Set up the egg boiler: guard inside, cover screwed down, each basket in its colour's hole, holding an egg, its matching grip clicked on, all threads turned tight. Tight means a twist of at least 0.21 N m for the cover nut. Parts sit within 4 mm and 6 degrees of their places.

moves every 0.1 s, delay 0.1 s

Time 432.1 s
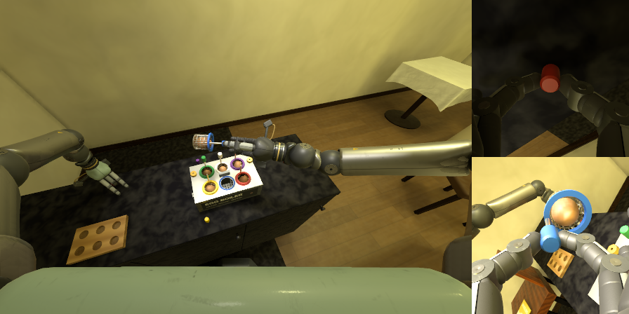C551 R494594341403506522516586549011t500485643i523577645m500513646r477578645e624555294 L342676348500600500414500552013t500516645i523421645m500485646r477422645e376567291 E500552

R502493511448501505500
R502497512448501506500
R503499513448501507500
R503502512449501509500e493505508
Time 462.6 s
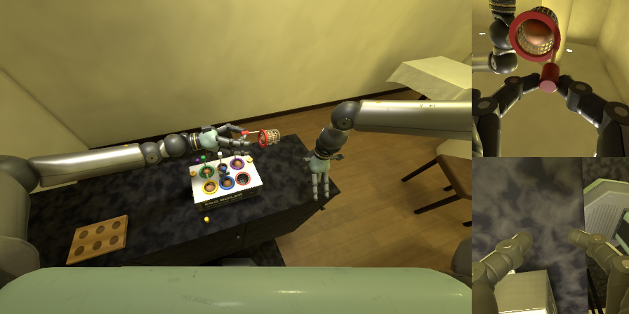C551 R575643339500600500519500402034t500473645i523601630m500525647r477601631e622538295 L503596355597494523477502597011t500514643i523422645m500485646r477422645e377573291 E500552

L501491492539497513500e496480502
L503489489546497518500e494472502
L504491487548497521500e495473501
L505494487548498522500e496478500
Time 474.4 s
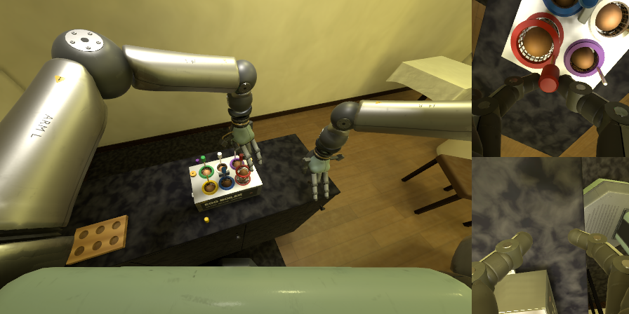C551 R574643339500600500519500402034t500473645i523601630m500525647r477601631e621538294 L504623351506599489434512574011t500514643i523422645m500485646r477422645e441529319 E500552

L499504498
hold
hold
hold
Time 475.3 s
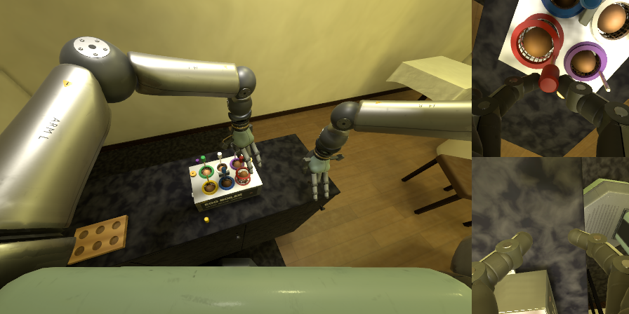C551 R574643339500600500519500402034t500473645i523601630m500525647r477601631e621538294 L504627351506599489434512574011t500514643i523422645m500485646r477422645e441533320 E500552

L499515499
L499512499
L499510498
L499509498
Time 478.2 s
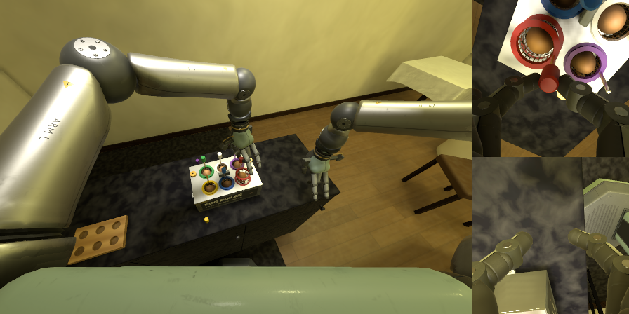C551 R574643339500600500519500402034t500473645i523601630m500525647r477601631e621538294 L504626351506599489434512574011t500514643i523422645m500485646r477422645e441531320 E500552

L499495499
L499495499500500501500
L498496499
L499498499
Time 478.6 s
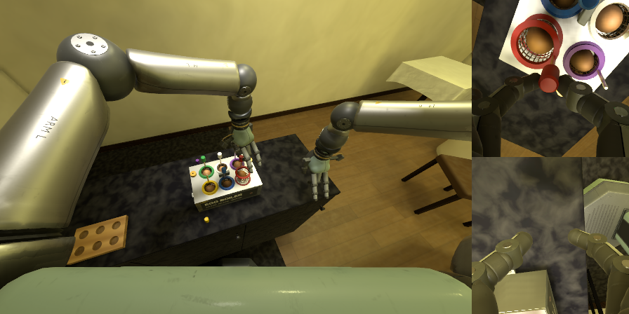C551 R574643339500600500519500402034t500473645i523601630m500525647r477601631e621538294 L504624351505599489433511574011t500514643i523422645m500485646r477422645e441530319 E500552

hold
hold
hold
L501496499500509499500
L505491499499521499500
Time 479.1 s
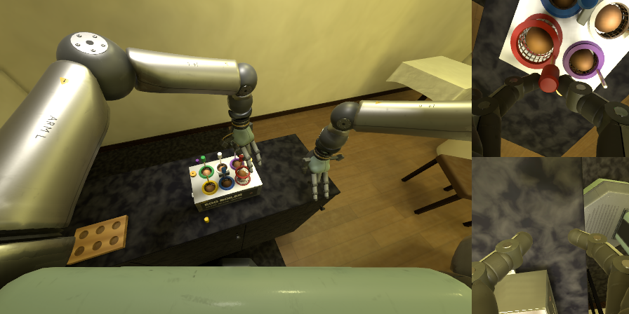C551 R574643339500600500519500402034t500473645i523601630m500525647r477601631e621538294 L504624351505599489435512575011t500514643i523422645m500485646r477422645e442529319 E500552

L509488498500534500500
L512487497500544500500
L512487495500548500500e536477486
L511486493500550500500
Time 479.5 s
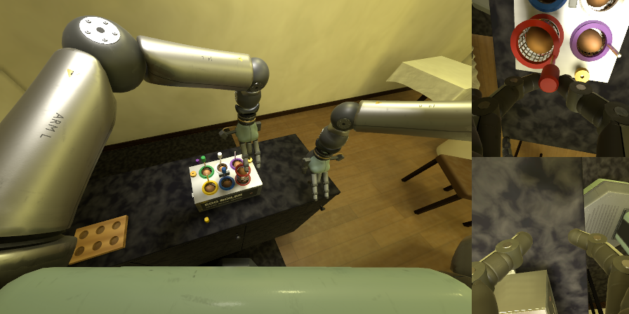C551 R574643339500600500519500402034t500473645i523601630m500525647r477601631e621538294 L509618351498599487484512598011t500514643i523422645m500485646r477422645e455521315 E500552

L509486490500550500500
L507487488500549500500
L505487487500550500500
L503487486499549500500
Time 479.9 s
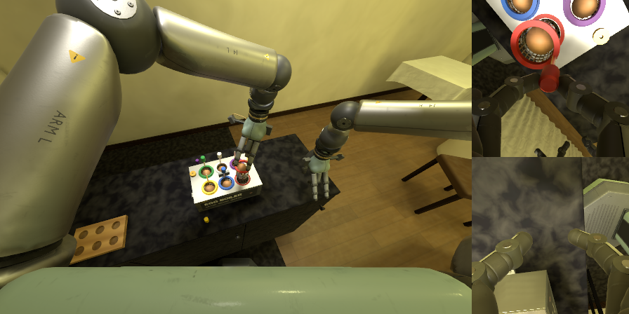C551 R574643339500600500519500402034t500473645i523601630m500525647r477601631e621537295 L513612347490599493557512581011t500514643i523422645m500485646r477422645e464510308 E500552

L501486485499549499500e503480487
L498486485499550499500
L495487486500550500500
L493487486500550500500
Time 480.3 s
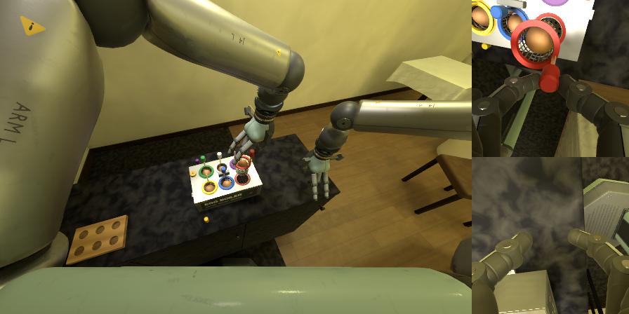C551 R574643339500600500519500402034t500473645i523601630m500525647r477601631e621538295 L514606341487599501597512520011t500514643i523422645m500485646r477422645e463500301 E500552

L491486486499549500500
L490487489500545498500
L491492495505529488500
L493498500509509478500
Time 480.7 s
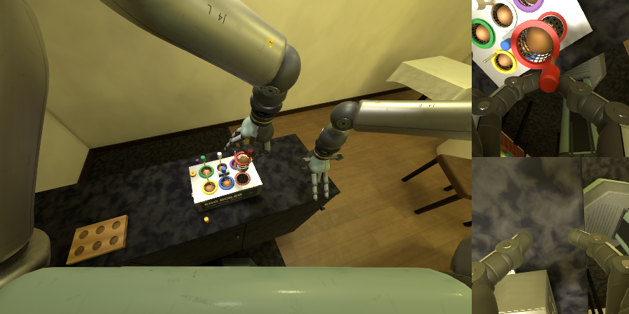C551 R574643339500600500519500402034t500473645i523601630m500525647r477601631e621538295 L511600337494599510588510453011t500514643i523422645m500485646r477422645e452490296 E500552

L494500501509501473500
L495499501510500471500e430510506
L496499501510500472500e435517504
L498499500510500472500e430533508
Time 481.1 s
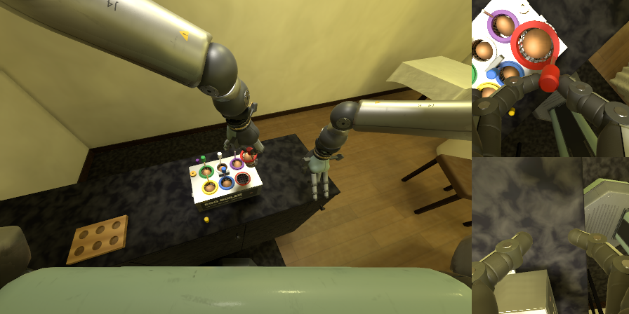C551 R574643339500600500519500402034t500473645i523601630m500525647r477601631e622538295 L510599338534591525584482449011t500514643i523422645m500485646r477422645e423494298 E500552

L498500500509500472500e427551510
L497500501510500471500e425567507
L495500502510500472500
L495500501509500472500
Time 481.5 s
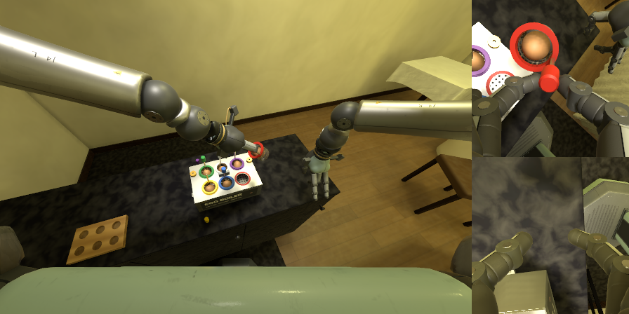C551 R574643339500600500519500402034t500473645i523601630m500525647r477601631e621538295 L510598340567565537571457444011t500514643i523422645m500485646r477422645e392520300 E500552

L496500500510500472500
L497500500510499475500
L498501500506499486500
L501500499501500499500
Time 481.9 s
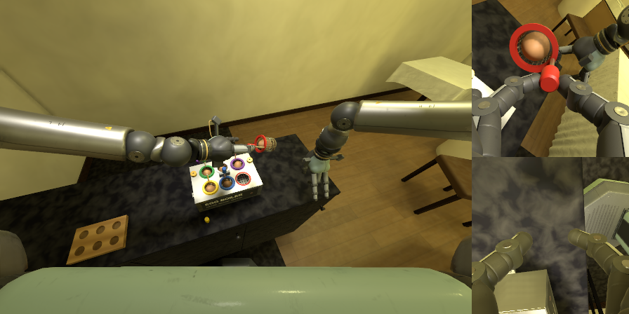C551 R575643339501600500519500402034t500473645i523601630m500525647r477601631e622538295 L508598340584532544554442439011t500514643i523422645m500485646r477422645e380544297 E500552

L504500498496501512500e511474505
L505500497492501522500e521456509
L503500497491500526500e535446512
L502500497491500527500
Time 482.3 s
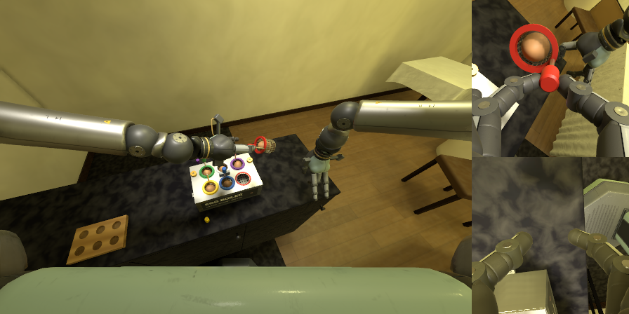C551 R575643339501600500519500402034t500473645i523601630m500525647r477601631e622538295 L510598340576552540565450442011t500514643i523422645m500485646r477422645e388528300 E500552

L502500497490500528500
L502501497490499529500
L502501497491499529500e567453503
L502500497491500526500
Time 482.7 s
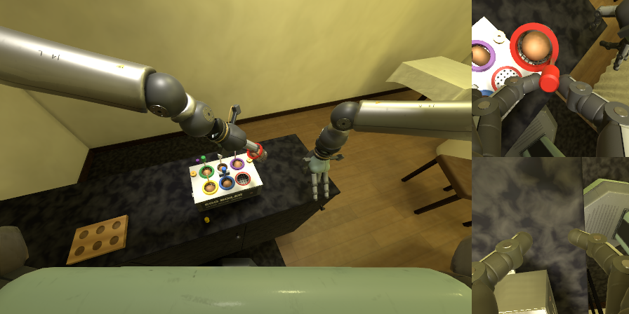C551 R574643339501600500519500402034t500473645i523601630m500525647r477601631e621538295 L510599339547583529581473448011t500514643i523422645m500485646r477422645e413505304 E500552

L501500497494500516500
hold
L497500499501500501500
hold
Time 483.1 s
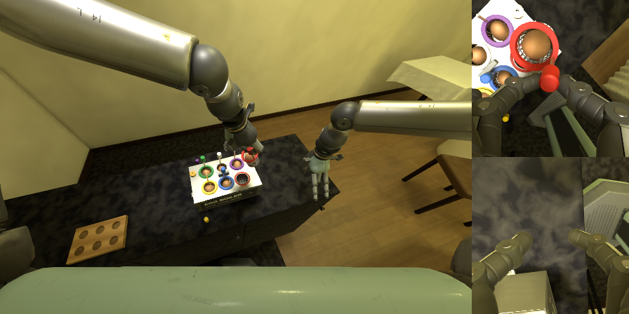C551 R574643339500600500519500402034t500473645i523601630m500525647r477601631e620538295 L510599338529593523585485450011t500514643i523422645m500485646r477422645e422500303 E500552

hold
hold
hold
L501501499
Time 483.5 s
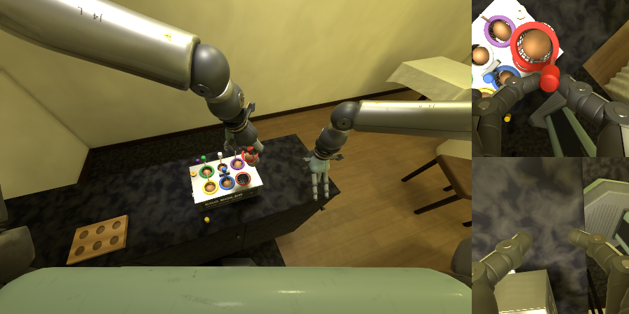C551 R574643339500600500519500402034t500473645i523601630m500525647r477601631e622538295 L511599338529593524585486450011t500514643i523422645m500485646r477422645e424500304 E500552

L501501499
hold
hold
hold
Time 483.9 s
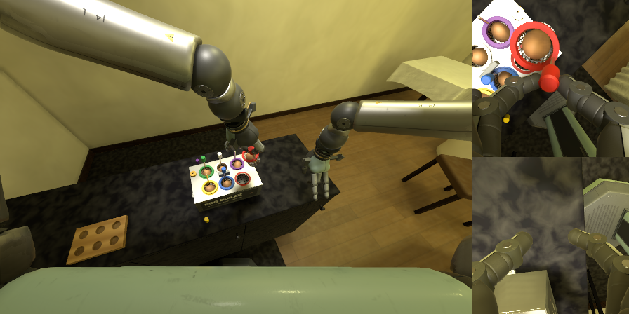C551 R574643339500600500519500402034t500473645i523601630m500525647r477601631e621538295 L511599338529593524585486450011t500514643i523422645m500485646r477422645e424500304 E500552

hold
L500501498498502508500
L500501497496504515500
L502501497495503516500
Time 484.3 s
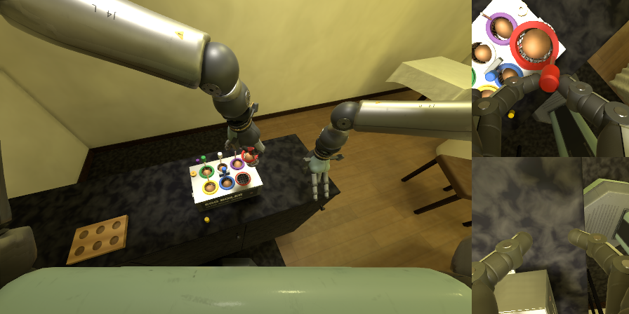C551 R575643339501600500519500402034t500473645i523601630m500525647r477601631e622538295 L511599338519596520585494448011t500514643i523422645m500485646r477422645e432498303 E500552

L502501497495501515500
L501501498496500513500
L499500498497500510500
L498500498498500507500
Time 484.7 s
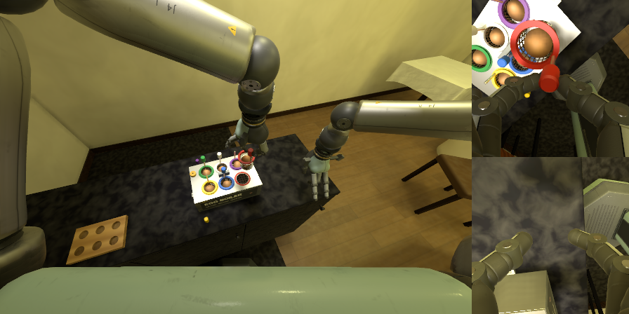C551 R574643339500600500519500402034t500473645i523601630m500525647r477601631e621538295 L511600337500599513584507447011t500514643i523422645m500485646r477422645e446496302 E500552

L498501498498498506500
L501503500498490505500
L504505502499481504500
L506508505500468502500
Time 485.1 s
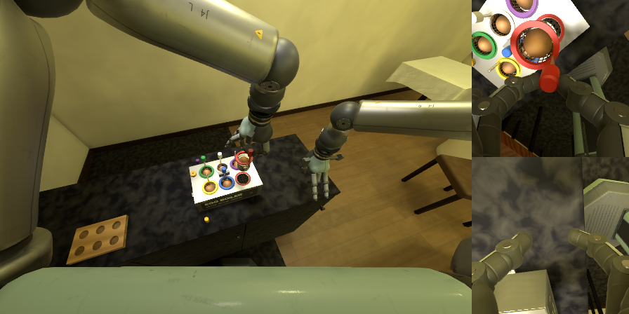C551 R574643339500600500519500402034t500473645i523601630m500525647r477601631e621538295 L512601338491599509591512460011t500514643i523422645m500485646r477422645e455498303 E500552

L507510508501458501500
L505511510501454500500
L503511511501453500500
L500511512501454500500
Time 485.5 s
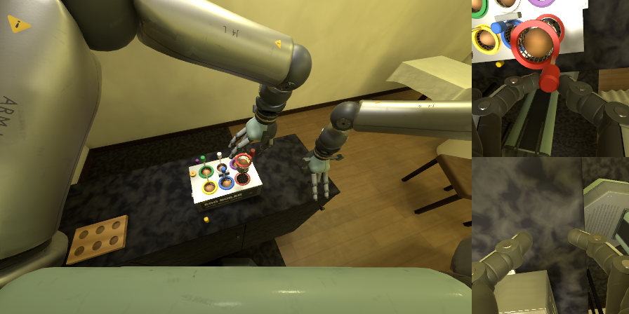C551 R574643339500600500519500402034t500473645i523601630m500525647r477601631e621538295 L515605342487599501596512527011t500514643i523422645m500485646r477422645e461508308 E500552

L498511511501454500500e508519508
L496511510501454500500e505513505
L494511510501453500500e500515507
L492510509500453500500e495514508
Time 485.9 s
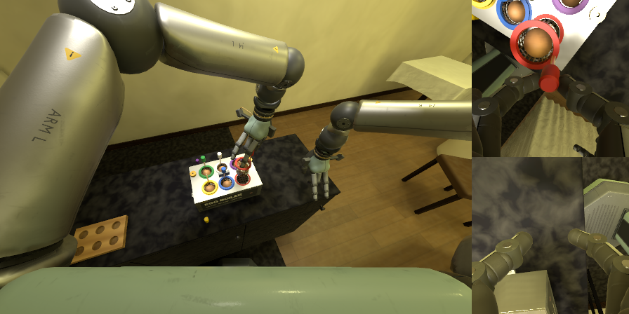C551 R574643339500600500519500402034t500473645i523601630m500525647r477601631e621537295 L514610347489599493556512582011t500514643i523422645m500485646r477422645e462516311 E500552

L490511509500452500500e490514509
L488511507501453500500e485510508
L486511504501453500500e479509508
L486510501500454500500e475512509
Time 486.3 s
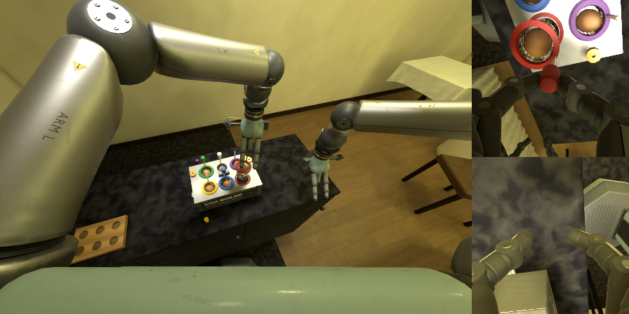C551 R574643339500600500519500402034t500473645i523601630m500525647r477601631e621538294 L509615351497599488487512598011t500514643i523422645m500485646r477422645e454521315 E500552

L486511500500455500500e474510507
L489510498500465500500e480508505
L493507498500477500500e487507503
L496503498500489500500
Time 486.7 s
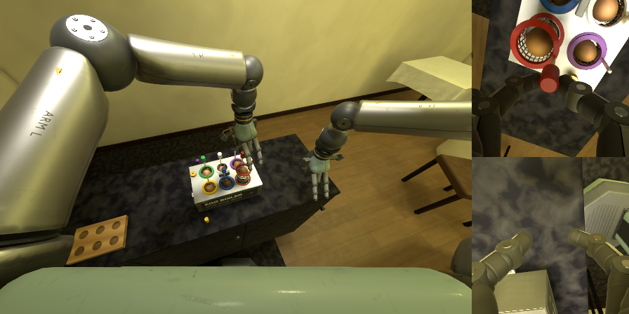C551 R574643339500600500519500402034t500473645i523601630m500525647r477601631e621538294 L505619351504599488438512578011t500514643i523422645m500485646r477422645e444525318 E500552

L499501498500497500500
hold
hold
hold
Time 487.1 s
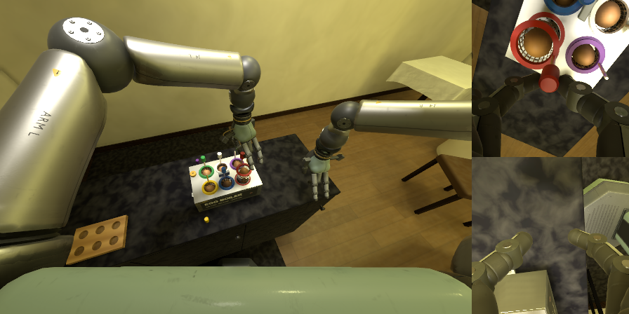C551 R574643339500600500519500402034t500473645i523601630m500525647r477601631e621538294 L505619351504599488436512576011t500514643i523422645m500485646r477422645e443525318 E500552

hold
L497500498
L496500498
hold
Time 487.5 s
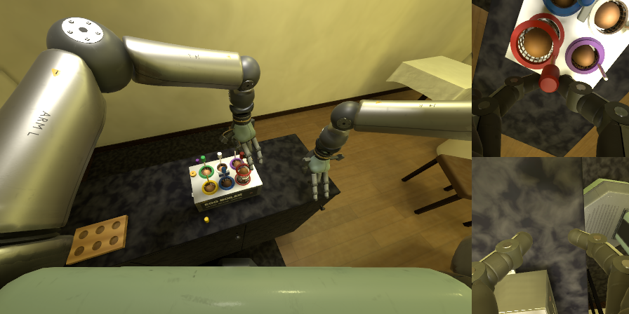C551 R574643339500600500519500402034t500473645i523601630m500525647r477601631e621538294 L505619351504599488436512576011t500514643i523422645m500485646r477422645e443525318 E500552

hold
hold
L498502499501498500500
L498504499502497499500
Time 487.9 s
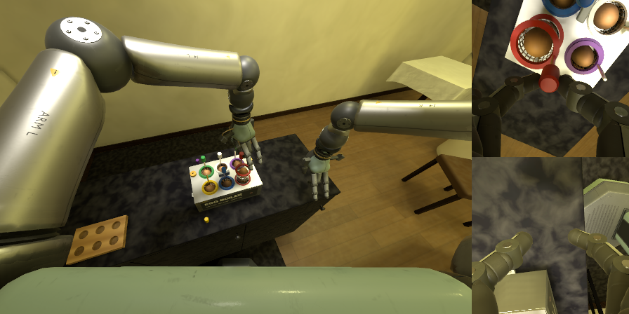C551 R574643339500600500519500402034t500473645i523601630m500525647r477601631e621538294 L504619351504599489435511575011t500514643i523422645m500485646r477422645e442525318 E500552

L498503498
hold
hold
hold
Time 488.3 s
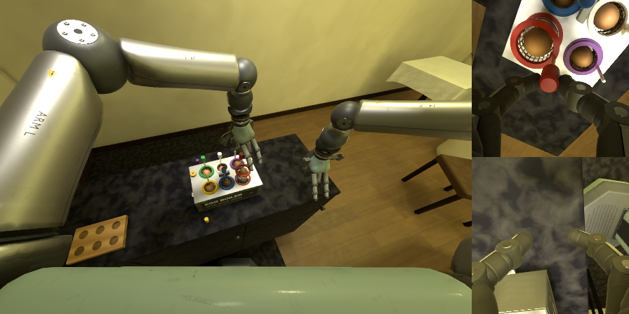C551 R574643339500600500519500402034t500473645i523601630m500525647r477601631e621538294 L504620351505599490434511575011t500514643i523422645m500485646r477422645e441526318 E500552

hold
hold
hold
L499504499
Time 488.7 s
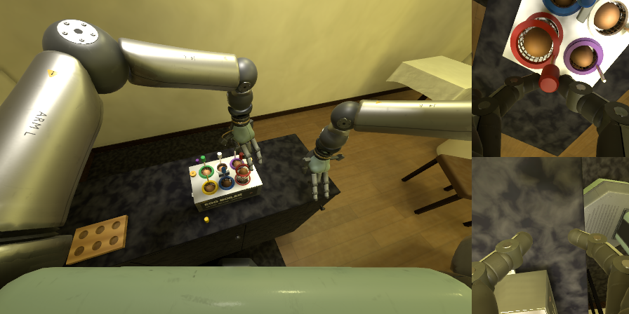C551 R574643339500600500519500402034t500473645i523601630m500525647r477601631e621538294 L504620351505599490434511575011t500514643i523422645m500485646r477422645e441526318 E500552

L499507499
L499508499
L499506499
L499504498
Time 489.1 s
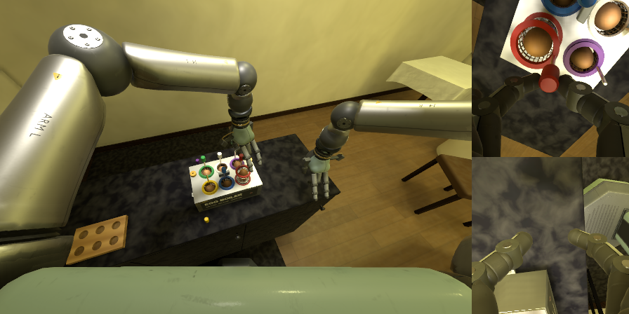C551 R574643339500600500519500402034t500473645i523601630m500525647r477601631e621538294 L504623351505599490434511575011t500514643i523422645m500485646r477422645e441527319 E500552

hold
hold
hold
hold
L499507499
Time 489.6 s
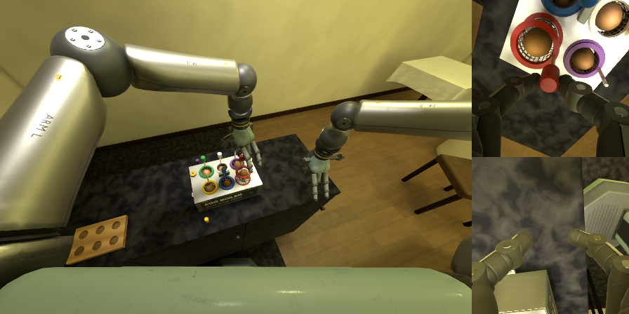C551 R574643339500600500519500402034t500473645i523601630m500525647r477601631e621538294 L504623351505599490434511575011t500514643i523422645m500485646r477422645e441528319 E500552

L499514499
L499518499
L498517499
L498515498
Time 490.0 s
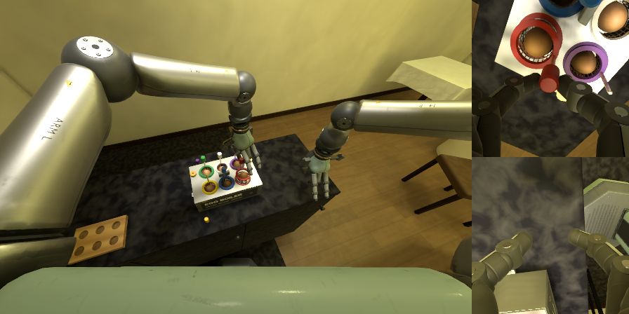C551 R574643339500600500519500402034t500473645i523601630m500525647r477601631e621538294 L504630351505599490434511575011t500514643i523422645m500485646r477422645e442532320 E500552

L499512498
L499510498
L499509499
L498506499
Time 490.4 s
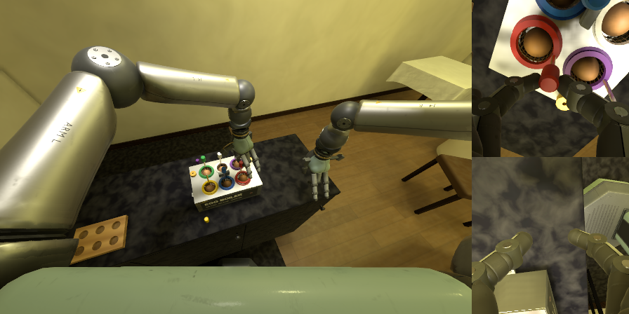C551 R574643339500600500519500402034t500473645i523601630m500525647r477601631e621538294 L505635351505599490434511575011t500514643i523422645m500485646r477422645e442535321 E500552

hold
L498501498
L499501498
L499502499
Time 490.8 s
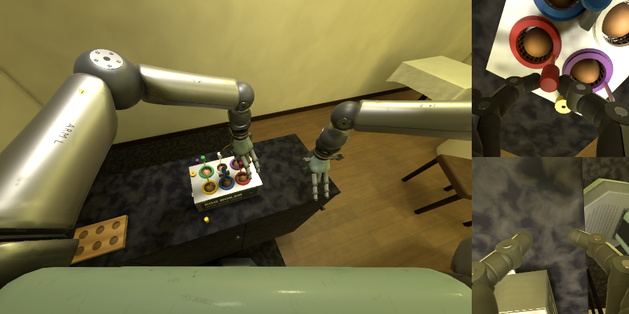C551 R574643339500600500519500402034t500473645i523601630m500525647r477601631e621538294 L504636351505599490434511575011t500514643i523422645m500485646r477422645e442535321 E500552

hold
hold
hold
L499501498t500484493m500528485
Lt500499500m500501500
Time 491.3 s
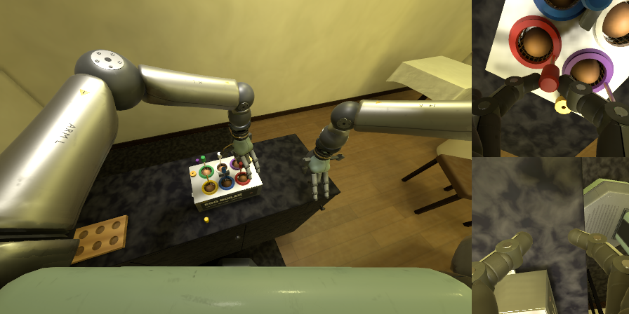C551 R574643339500600500519500402034t500473645i523601630m500525647r477601631e621538294 L504636351505599490434511575011t500514643i523422645m500485646r477422645e442536321 E500552

Lt500501500m500500501
Lm500500499
L499501499t500501499m500501499
Lt500501500m500500499
Lt500505500i500498499m500496500r500498499
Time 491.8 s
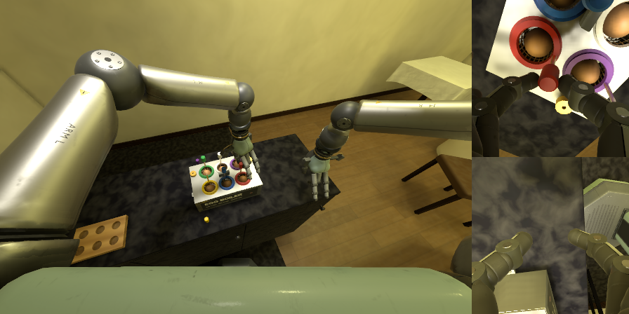C551 R574643339500600500519500402034t500473645i523601630m500525647r477601631e621538294 L504636351505599490434511575017t500516643i523422645m500482647r477422645e442536321 E500552

Lt500511501i500488494m500492500r500488493
Lt500510501i500483491m500492500r500483491
Lt500506501i500484490m500496500r500484490
Li500488491r500488491
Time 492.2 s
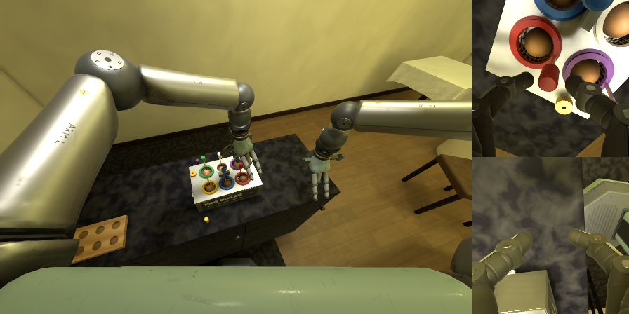C551 R574643339500600500519500402034t500473645i523601630m500525647r477601631e621538294 L504636351505599490434511575033t500525644i523407637m500475647r477405636e442536321 E500552

Li500491493r500496496
Lt500501500
Li500496497
Lr500495496
hold
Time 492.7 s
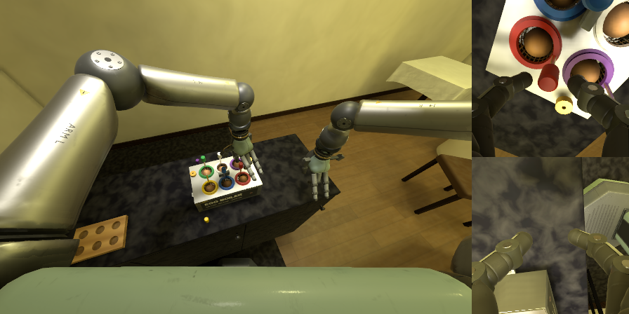C551 R574643339500600500519500402034t500473645i523601630m500525647r477601631e621538294 L504636351505599490434511575034t500526645i523398630m500475647r477406636e442536321 E500552

hold
Lr500496497
Lr500496496
Lr500496496
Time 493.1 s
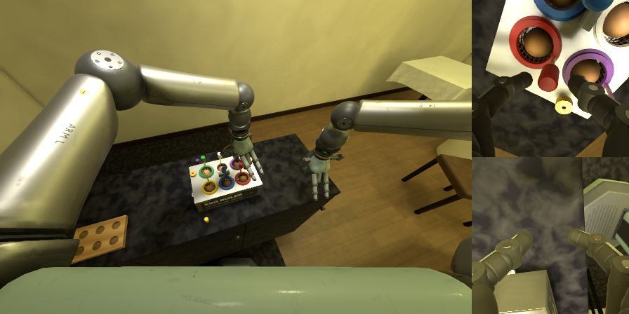C551 R574643339500600500519500402034t500473645i523601630m500525647r477601631e621538294 L504636351505599490434511575034t500527645i523398630m500475647r477401632e442536321 E500552

hold
hold
hold
hold
L499495499t500499500m500503500
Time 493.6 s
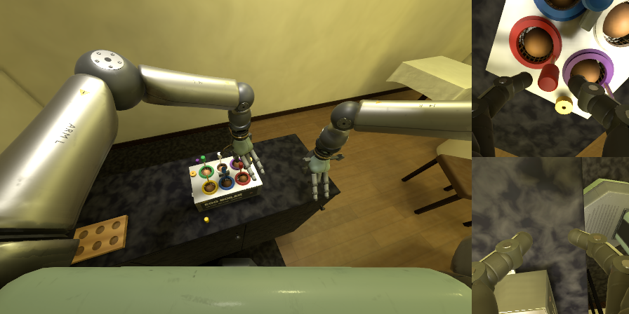C551 R574643339500600500519500402034t500473645i523601630m500525647r477601631e621538294 L504636351505599490434511575034t500527645i523398630m500475647r477398629e442536321 E500552

L498486498t500495499i500501501m500509498r500502502
L494479493500498501500t500499500i500499499m500503500r500500501
L486476484501495501500i500499499m500498500r500499500
L478481473501491500500e467484495
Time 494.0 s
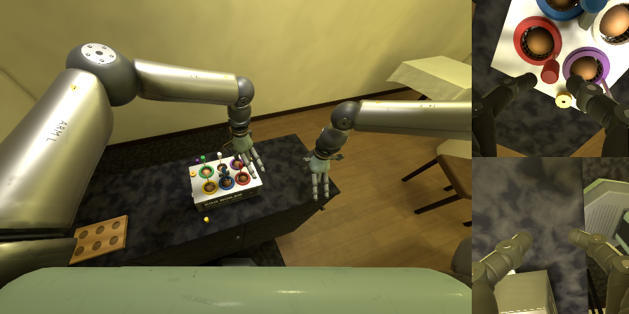C551 R574643339500600500519500402034t500473645i523601630m500525647r477601631e621538294 L503629349505599490433510573027t500524644i523398630m500480646r477398629e437531319 E500552

L470492465501486500500
L467502460501483501500
L466508460501482502500
L468510461501482502500
